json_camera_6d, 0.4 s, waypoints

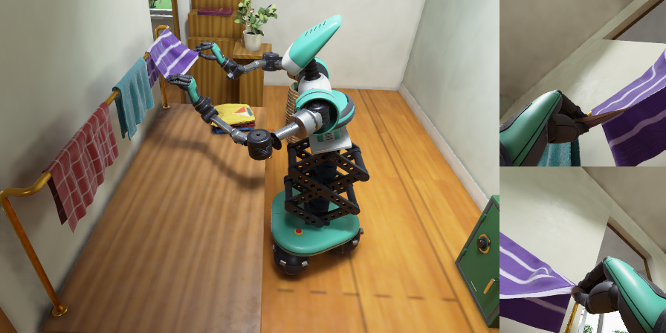R -255 -555 1717, -100 -5 5, 1 -81 -59, 0, tips 16 41 124, 21 52 126, 4 48 126, -13 47 122, -28 49 109. L -331 -370 1509, -95 -28 -12, -29 77 57, 0, tips 14 -47 124, 23 -51 126, 2 -47 126, -12 -47 121, -27 -49 110. Base. Camera 1737, 2 -81 -59
{"right": {"position": [-0.255, -0.555, 1.717], "rotation": [-0.073, 0.591, -0.804, 0.009, -0.805, -0.593], "gripper": 0.000, "thumb": [0.016, 0.041, 0.124], "index": [0.021, 0.052, 0.126], "middle": [0.004, 0.048, 0.126], "ring": [-0.013, 0.047, 0.122], "little": [-0.028, 0.049, 0.109]}, "left": {"position": [-0.331, -0.370, 1.509], "rotation": [0.066, -0.579, 0.813, -0.293, 0.767, 0.570], "gripper": 0.000, "thumb": [0.014, -0.047, 0.124], "index": [0.023, -0.051, 0.126], "middle": [0.002, -0.047, 0.126], "ring": [-0.012, -0.047, 0.121], "little": [-0.027, -0.049, 0.110]}, "base": [0.000, 0.000, 0.000]}

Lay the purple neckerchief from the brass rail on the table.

{"right": {"position": [-0.246, -0.563, 1.707], "rotation": [-0.072, 0.588, -0.806, -0.056, -0.809, -0.585], "gripper": 0.000, "thumb": [0.019, 0.070, 0.110], "index": [0.019, 0.033, 0.118], "middle": [0.005, 0.039, 0.121], "ring": [-0.013, 0.047, 0.122], "little": [-0.028, 0.050, 0.109]}, "left": {"position": [-0.255, -0.399, 1.477], "rotation": [0.071, -0.582, 0.810, 0.074, 0.813, 0.577], "gripper": 0.000, "thumb": [0.019, -0.076, 0.109], "index": [0.019, -0.032, 0.117], "middle": [0.005, -0.038, 0.120], "ring": [-0.012, -0.046, 0.121], "little": [-0.027, -0.049, 0.110]}, "base": [0.000, 0.000, 0.000]}
